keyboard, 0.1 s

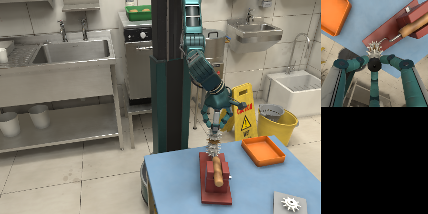R 189 562 818, 0 100 0, -95 0 -31, 30, tips 0 -23 152, 20 12 153, -20 11 153. Base. Camera 1591, -1 50 86, 100 2 0

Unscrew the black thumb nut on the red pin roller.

> e12 z5
